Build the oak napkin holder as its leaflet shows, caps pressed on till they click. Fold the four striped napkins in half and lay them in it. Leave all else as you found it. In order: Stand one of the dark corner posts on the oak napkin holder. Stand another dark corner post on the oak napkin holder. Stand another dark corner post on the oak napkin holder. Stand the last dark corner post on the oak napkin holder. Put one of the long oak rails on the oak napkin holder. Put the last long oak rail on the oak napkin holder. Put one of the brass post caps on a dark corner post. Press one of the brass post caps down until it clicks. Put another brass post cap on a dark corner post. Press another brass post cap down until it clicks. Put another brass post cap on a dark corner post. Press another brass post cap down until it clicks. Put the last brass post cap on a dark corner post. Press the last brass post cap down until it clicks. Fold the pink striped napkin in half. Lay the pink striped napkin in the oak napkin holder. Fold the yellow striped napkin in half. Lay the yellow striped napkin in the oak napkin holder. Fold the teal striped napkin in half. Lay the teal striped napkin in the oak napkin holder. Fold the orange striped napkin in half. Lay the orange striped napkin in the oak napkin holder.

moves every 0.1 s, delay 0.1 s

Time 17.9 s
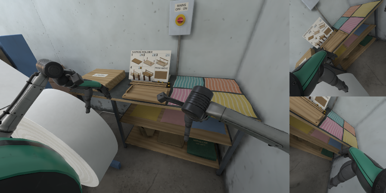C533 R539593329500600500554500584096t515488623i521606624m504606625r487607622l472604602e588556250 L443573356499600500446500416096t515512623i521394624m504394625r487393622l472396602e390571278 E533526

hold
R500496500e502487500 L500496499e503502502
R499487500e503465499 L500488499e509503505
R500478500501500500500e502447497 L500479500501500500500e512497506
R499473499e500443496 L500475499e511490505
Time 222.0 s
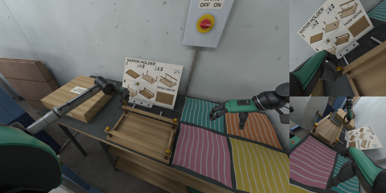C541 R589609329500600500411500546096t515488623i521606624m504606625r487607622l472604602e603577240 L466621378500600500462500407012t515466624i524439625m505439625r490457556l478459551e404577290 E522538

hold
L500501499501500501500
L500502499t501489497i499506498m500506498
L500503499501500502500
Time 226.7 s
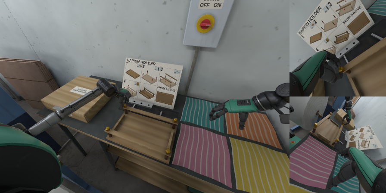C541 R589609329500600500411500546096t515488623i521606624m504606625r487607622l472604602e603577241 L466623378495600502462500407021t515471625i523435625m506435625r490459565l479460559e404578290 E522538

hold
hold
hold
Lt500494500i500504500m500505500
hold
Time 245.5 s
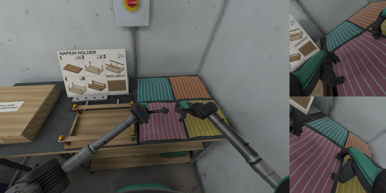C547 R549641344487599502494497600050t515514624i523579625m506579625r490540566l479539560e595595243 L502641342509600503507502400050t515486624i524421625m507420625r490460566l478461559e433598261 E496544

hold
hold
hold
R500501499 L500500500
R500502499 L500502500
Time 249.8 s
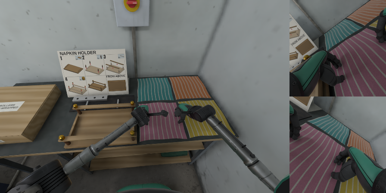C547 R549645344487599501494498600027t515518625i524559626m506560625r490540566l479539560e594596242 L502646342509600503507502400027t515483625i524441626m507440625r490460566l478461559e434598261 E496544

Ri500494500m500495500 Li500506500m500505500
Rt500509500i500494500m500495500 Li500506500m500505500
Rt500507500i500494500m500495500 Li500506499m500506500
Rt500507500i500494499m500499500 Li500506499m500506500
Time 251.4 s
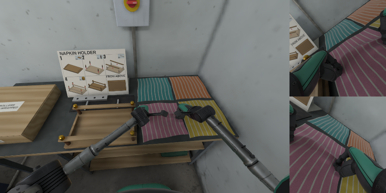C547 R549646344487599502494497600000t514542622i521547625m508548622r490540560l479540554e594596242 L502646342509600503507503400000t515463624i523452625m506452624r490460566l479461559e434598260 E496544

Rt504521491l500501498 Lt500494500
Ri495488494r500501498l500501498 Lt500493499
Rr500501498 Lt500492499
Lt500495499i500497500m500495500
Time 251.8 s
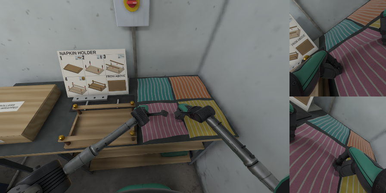C547 R549646344487599502494497600000t515543622i523546624m507547623r490541557l478541552e594596242 L502646342509600503507503400000t515461625i524452625m506453625r490460566l479461559e434598260 E496544

Rt502511495i498497498m499500499r500500501l500500501 Lt500503499i501491501m500487500
Rt500487502i501517503m501517503r499501504l500500503 L500501500t500511498i500486500m500479500
Rt500469503i502533502m500533503r500499505l501498507 Lt500519498i500482501m500481500
Rt500466502i501531501m502534502r500499507l500499504 Lt500526498i500480499m500481500
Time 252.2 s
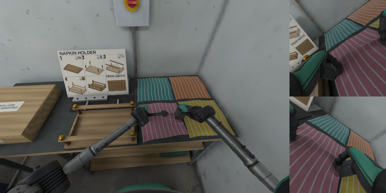C547 R549646344487599502494497600000t515540622i524552625m507554623r490542559l478541553e594596242 L502646342509600503507503400008t515465624i524444627m506438625r490460566l479461559e434598260 E496544

Rt500471501i499526498m498531500 Lt500523499i500480499m500481500
Rt500478499i498513498m498518499r500500504l500500502 Lt500516500i500482499m500480499
Rt499481499m498508500r500500502 Lm500488500
Rt499482498m499504500l501499502 Lt500504501m500494500
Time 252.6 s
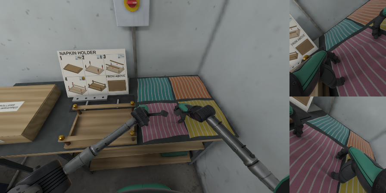C547 R549645344487599502494497600057t516514624i524584625m506589624r490540565l478539558e594596242 L502646342509600503507503400057t515489623i524420625m506415625r490460566l479461559e434598260 E496544

Rt499486499i500500501m500497501 Lt500503501m500501501
Rt499503500i500496500m501498500 Li500499500m500503500
Rt500519500i500491500m501493500r500500498l500501498 Lt500502501m500503500
Rt499504501i500499500m501497500r499500500l500500501
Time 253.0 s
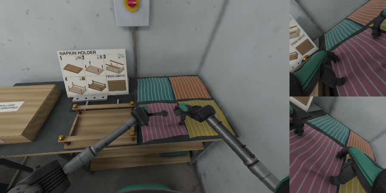C547 R549645344487599502494498600066t515505623i524583625m506588625r490540566l479539559e594596242 L502646342509600503507503400060t515490624i524416625m506415625r490460566l479461559e434598260 E496544

Rt500507501i500497500m500496500l500500501
Rt500515499i500493499m500492499r500501498l500500499 Lt500503500
Ri499491499r500500497l501500497
Rt500499500i500506500m500502500r500500501l500500501 Lt500504500
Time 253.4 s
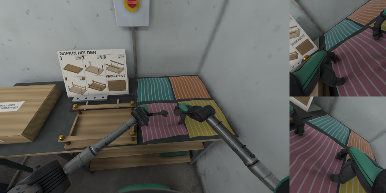C547 R549645344487599501494498600051t515512624i524576625m506580624r490541565l478539558e594596242 L502646342509600503507502400059t515490625i524416625m506416625r490460566l479461559e434598260 E496544

Rm500506501r500500502l500500502
Rt499490501r500500502l500500502
Rt499490500
Rt499490500
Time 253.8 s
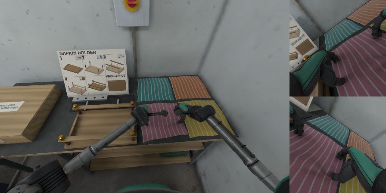C547 R549645344487599502494498600054t516515624i524584625m506584625r490540566l478539559e594596242 L502646342509600503507502400060t515490625i524416625m506416625r490460566l479461559e434598260 E496544

Rt499490500
Rt499491500
hold
Rt499492500
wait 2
Lt500503499
hold
Rt499496500i500498500m500498500 Lt500502499i500502500m500501500
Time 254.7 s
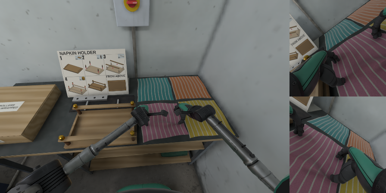C547 R549645344487599502494497600061t515508625i524584625m506585625r490540566l478539559e594596242 L502646342509600503507502400060t515491625i524416625m506416625r490460566l479461559e434598260 E496544

R500503497t500505500i500492500m500493500 L500500499499500500500t500494500i500508500m500507500
R500503496499500500500t500511500i500488500m500488500 L500501497498500500500t500488500i500512500m500512500
R501503495498500500500t500511500i500488500m500488500 L501501497498500500500t500487500i500512500m500512500
R501503496498499500500t500511500i500495500m500495500 L501501497497500500500t500492500i500503500m500503500
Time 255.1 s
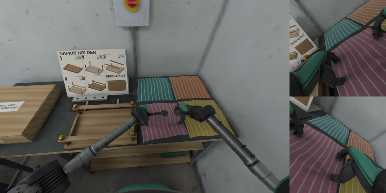C547 R549645343487599501494498600052t515511625i524578625m506578625r490540566l478539559e594596242 L502646342509600502507501400050t515486624i524423625m506421625r490460566l479461559e434598260 E496544

R501503497498499500500t500503500 L500502497t501483497i499507499m500508498r500500497l500499498
R500503497498500500500t501511498i499494499m500492498r500500499l501500499 L500502497t502474493i498512497m500514496l501500497
R500503496498500500500t502521495i499487498m499485497r500500497l501500497 L500502496t502475493i499514497r500500497l501500497
R500503494t502526492i499485496m499482495 L501500496i499511497m499512497r500500497l501499497
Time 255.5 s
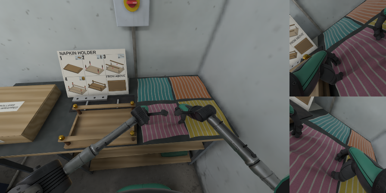C547 R549645342487599499493500600038t515520625i523571625m507575625r490540566l479539559e595595242 L502646340509600499507499400021t516467622i523433624m506430624r490460564l479461558e434598260 E496544

R500502494i499488497m499485496r500500497 L501499496t498519505i501491502m500494503r500500502l500500502
Rt500506499i500494499m500493499r500500497l501501497 Lt498523507m500491504r500500502
Rt499494503i500500501m500500502 Ll500500503
R500499500t499492504i501501502m500501503r500500497 L499500500m500494502r500500502l500500502
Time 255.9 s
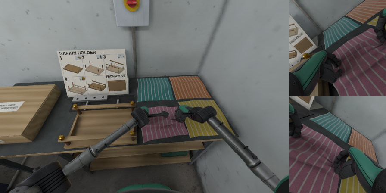C547 R549646341487599498493502600000t517543618i522557622m506557621r490540562l479539556e595595241 L502646339509600499507499400019t516468623i523433624m506435623r490460564l479461558e433599259 E496544

Rt499492503i501501502r500501497l500500498 Lm500495502
Rt499494503 Lm501495502
Rl500501499 Lm501494502
R500500500i500499500m500500501r500501500l500501500 L500500500
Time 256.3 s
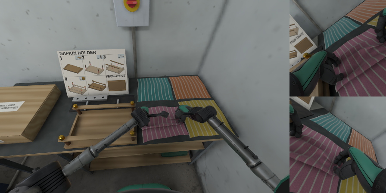C547 R549646341487599498493501600008t516534622i524558624m506557623r490541559l479540553e595595241 L502646339509600499507499400030t515476624i523430625m506432624r490460566l479461560e433599259 E496544

Rt500501500i500498500r500501501l500501501 Lm500493502
Rm500499501
Rl500500501
Rt500501500i500499500r500500501
Rl500499501 Lm500495502
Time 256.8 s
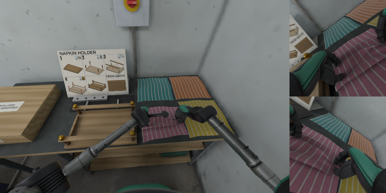C547 R549646341487599498493501600007t515534623i524556625m506556624r490542559l478541554e595595241 L502646339509600499507499400032t515477624i523430625m506430625r490460566l479461560e433599259 E496544

Rt500499500 L500500501t500506500i500495500m500489501
Rr500499501l501499502 L500498501t500511500i500489501m500482501
Rr500499502 L500495501m500481500
L500492501i500494500m500486499
Rt500499501i500501501r500500502l500500502 L500490500m500500499
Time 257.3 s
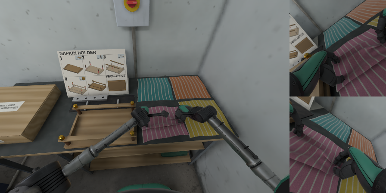C547 R549646341487599498493501600007t515533623i524555625m506556624r490541561l479540555e595595241 L502645339509600499507498400053t515485624i523420626m506414626r490460566l479461560e433599259 E496544

L500491499m500507500
Rr500500502 L500493498
Ri500499500m501500501 L500496497501500500500m500505500
Rl500500501 L500499496
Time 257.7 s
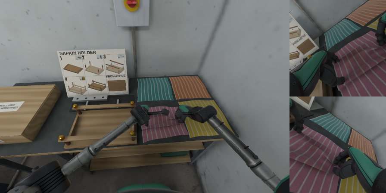C547 R549646341487599498493501600009t515532624i524556625m506556624r490541563l479540557e595595241 L502642338509600499507499400055t515488624i523419625m506415625r490460566l479461560e433598260 E496544

L500500496501500500500
Rt500501500i500499500m500499501 L500500497
L500503497501500500500
L500505498
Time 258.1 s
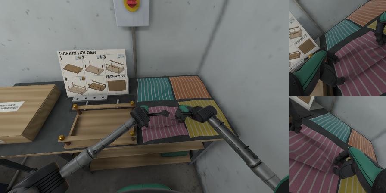C547 R550645341487599498493501600008t515532624i524555625m506555625r490541564l478540558e595595241 L502641337509600501507500400054t515488624i523419625m506418625r490460566l479461560e432599259 E496544

Rt500501500i500499500 L500507499
Rm500499500 L500507499
Rr500500501 L500508499
Ri500499500 L500507500
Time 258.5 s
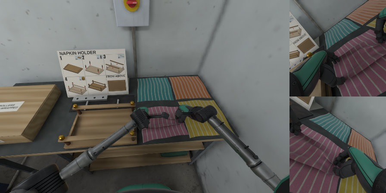C547 R550645341487599498493501600006t515533624i524554626m506555625r490541564l478540558e595595241 L502644336509600501507501400054t515488624i523419625m506418625r490460566l479461560e432599257 E496544

Rt500501500 L500506500
L500504500
L500503500
Ri500499500 L500503500
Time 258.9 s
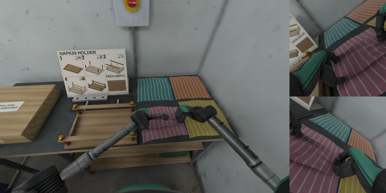C547 R550645341487599498493501600005t516534624i524553626m506554625r490541565l478540558e595595241 L502646336509600501507501400054t515488624i523419625m506418625r490460566l479461560e432600257 E496544

Rm500498500
hold
Lm500500501
Rt500501500
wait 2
Ri500499500m500498500
Rt500507498i499496499m500496499 Lt500495500i500505500m500505500
Rt501516495i498492497m499492497r500500498l500500498
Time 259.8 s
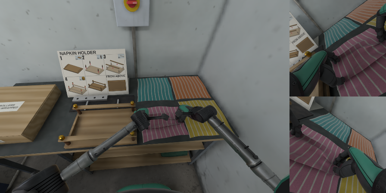C547 R550645341487599498493501600003t516535625i524553626m506554625r490541565l478540558e595595241 L502646337509600502507501400054t515488624i523419625m506419625r490460566l479461560e433600257 E496544

R500503500t502525490i497488495m499488494r500500497 Li500505500
Rt503526488i497487494m499487493l501501498 Lt500495500i500505500m500505500
Rr500500497l501501498 Li500505500m500505500
Rt503526488m499487493r500500497l501501498 Lt500495500i500505500m500505500
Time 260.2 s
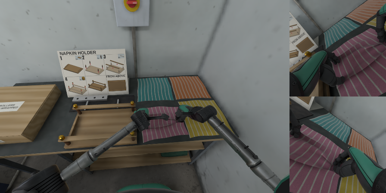C547 R550645341487599498493501600000t516538624i524550625m506551624r490541562l478540556e595595241 L502646337509600502507501400049t515486624i523425625m506421625r490460566l479461560e433600257 E496544

Rm502491496l500500498 Lt500495500i500505500
Rr500500497l500500498 Lt500495500i500505500m500505500
R499501500m500490495l500500498 Lt500494500i500505500m500505500
Rt500526488i494487494r499501497l500501498 Li500505500m500505500
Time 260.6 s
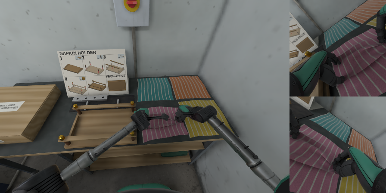C547 R550646341487599498493502600000t518539623i526550625m507548624r491541559l479540554e595595241 L502646337509600502507501400043t515485625i523431625m506423625r490460566l479461560e432600257 E496544

Rm498489494l500501498 Lt500494500i500505500m500506500
Lt500494500i500505500
Rr500501499 L500504499t500494499i500505500
Ri493488495 Lt500493499i500505500m500506499
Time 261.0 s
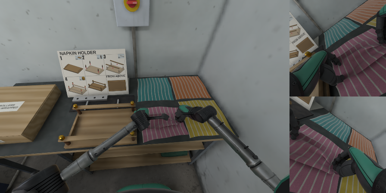C547 R549646341487599498493502600000t518539623i527549625m505547624r490541557l478542552e595595241 L502646337509600502507501400036t515481625i523437625m506424626r490460566l479461560e433600257 E496544

Rr500502499 Lt500493499i500505500m500506499
Li500505500
Ri497485493 Lt500496500i500505500
Lt500496500i500505500
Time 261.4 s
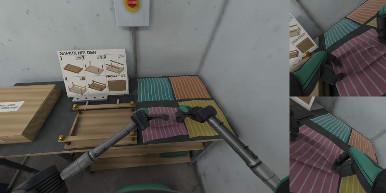C547 R549646341487599498493502600000t517540623i521551626m505547624r490543556l478542551e595595241 L502646337509600502507502400026t515475624i523443626m507425625r490460566l479461560e433600257 E496544

Lt500496500i500506500
Lt500495500i500506499m500505500
Li500506499m500505500
Lt501495500m500505500
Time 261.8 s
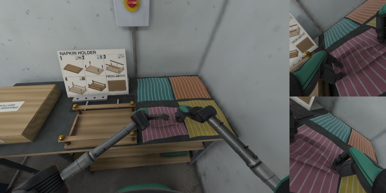C547 R549646341487599498493501600000t518540623i525550626m505547624r490543556l478542551e595595241 L502646337509600502507501400019t514473624i524449626m507428625r490460566l479461560e433600257 E496544

Lt501493500m500506500
Lt501498500
L499504500500500500500m500506500
Lm500506500
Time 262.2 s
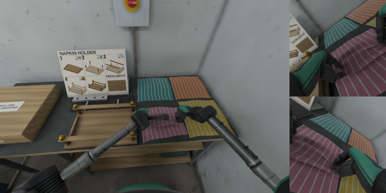C547 R549646341487599498493501600000t518540623i525550626m505547624r490543556l478542551e595595241 L502646337509600501507501400013t514471625i524453625m507433626r490460566l479461560e433600257 E496544

hold
Lm499506499
Lm499507499
L500503498i500498500
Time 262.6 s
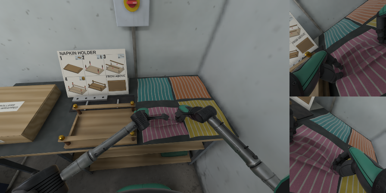C547 R549646341487599498493502600000t518540623i525550626m505547623r490543556l478542551e595595241 L502646337510600502507502400012t515472625i524453625m507436626r490460566l479461560e432600257 E496544

Li500498501
L499502499m500506500
Li500498501
hold
